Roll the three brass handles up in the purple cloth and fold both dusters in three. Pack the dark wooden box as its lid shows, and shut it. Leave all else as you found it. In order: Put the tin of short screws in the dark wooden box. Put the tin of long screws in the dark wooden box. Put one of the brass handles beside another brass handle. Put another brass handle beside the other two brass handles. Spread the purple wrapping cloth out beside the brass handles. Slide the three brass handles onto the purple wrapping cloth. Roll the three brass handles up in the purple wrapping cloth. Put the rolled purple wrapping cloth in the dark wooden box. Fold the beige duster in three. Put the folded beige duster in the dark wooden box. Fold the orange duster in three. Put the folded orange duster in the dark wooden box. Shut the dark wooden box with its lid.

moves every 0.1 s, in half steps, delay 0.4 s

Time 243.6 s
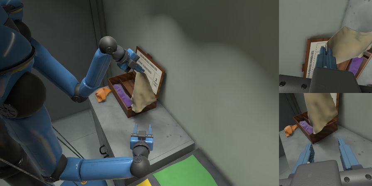C541 R504664382507525597600500493054e420658328 L503621435561573531437568464002e422644419

L502502499506514502500
L505504497512526503500
L505506497513530506500
L503506497515530506500
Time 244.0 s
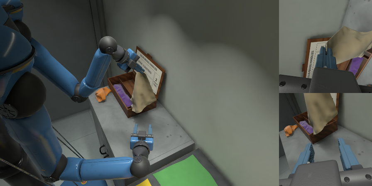C541 R504664382507525597600500493054e420658328 L503621435561573531437568464002e422644419

L502506499513530506500
L505506497513530506500
L505506497513530504500
L505506497513528504500
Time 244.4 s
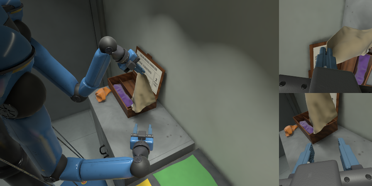C541 R504664382507525597600500493054e420658328 L504622434564573525428568485002e421645420

L502506499513528506500
L503506497513530506500
L505506497513530506500
L504506499513528506500
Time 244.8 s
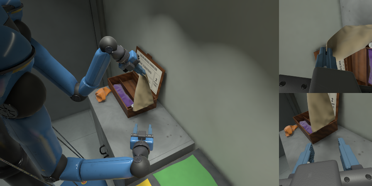C541 R504664382507525597600500493054e420658328 L505623434566573517425566508002e420645422

L503506497513528506500
L503508497513530506500
L502508499513530506500
L502506499513530504500
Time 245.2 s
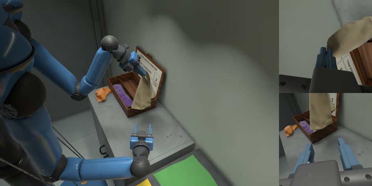C541 R504664382507525597600500493054e420658328 L506625433566575510427560532002e420645424

L503506497513530504500
L503508497513528506500
L502508499513528506500
L502506499513530506500
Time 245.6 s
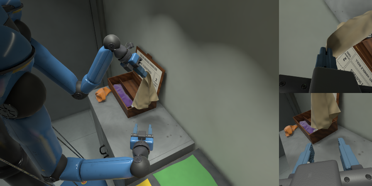C541 R504664382507525597600500493054e420658328 L507627433564577503434553554002e421645426

L502506499513530506500
L502506499511526505500
L501504498508516502500
hold
